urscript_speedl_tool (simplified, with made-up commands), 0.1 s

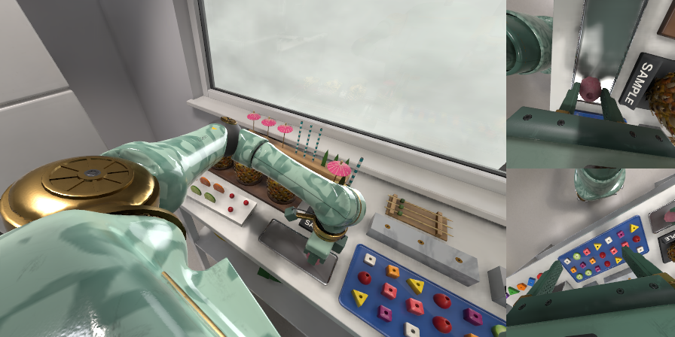R 352 317 -15, -1 100 1, -62 -1 78, 110. L 165 512 229, 1 100 1, 58 -1 81, 38. Base. Head 52 42. Camera 568, 0 67 74, 100 0 0

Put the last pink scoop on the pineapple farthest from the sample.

right: speedl(in_tool([0.000, 0.000, 0.000, 0.00, 0.00, 0.00]), a=5)
right: rq_move(0)
left: speedl(in_tool([0.213, 0.061, -0.086, 0.00, 0.00, 0.00]), a=5)
left: rq_move(171)
set_base([0.000, 0.000, 0.00])
set_head([0.00, 0.00])
